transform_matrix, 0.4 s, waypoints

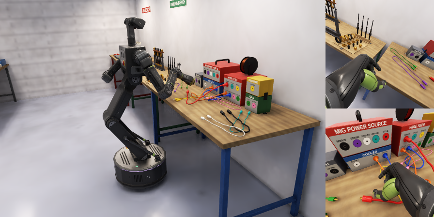R 515 -72 911, 41 52 -75, 78 -63 0, 23, tips 14 21 124, 15 74 125, 6 43 74, -10 41 66, -21 39 59. L 163 443 969, 54 -61 -58, -75 -67 0, 19, tips 14 -23 124, 15 -71 125, 6 -43 74, -10 -40 66, -21 -39 59. Base. Camera -430 -1994 1457, 31 89 -34, 94 -34 -5
right matrix: 0.471 0.779 0.414 0.515 0.583 -0.627 0.516 -0.072 0.662 -0.002 -0.749 0.911; gripper: 0.023; thumb: 0.014 0.021 0.124; index: 0.015 0.074 0.125; middle: 0.006 0.043 0.074; ring: -0.010 0.041 0.066; little: -0.021 0.039 0.059
left matrix: 0.383 -0.747 0.544 0.163 -0.434 -0.665 -0.608 0.443 0.815 -0.003 -0.579 0.969; gripper: 0.019; thumb: 0.014 -0.023 0.124; index: 0.015 -0.071 0.125; middle: 0.006 -0.043 0.074; ring: -0.010 -0.040 0.066; little: -0.021 -0.039 0.059
base: 0.000 0.000 0.000

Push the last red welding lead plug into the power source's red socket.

right matrix: 0.402 0.840 0.364 0.504 0.621 -0.543 0.566 -0.036 0.673 -0.001 -0.740 0.852; thumb: 0.014 0.020 0.124; middle: 0.006 0.044 0.073; ring: -0.010 0.041 0.065
left matrix: 0.384 -0.747 0.543 0.163 -0.435 -0.665 -0.607 0.443 0.815 -0.003 -0.580 0.969; index: 0.014 -0.071 0.125; little: -0.021 -0.039 0.060
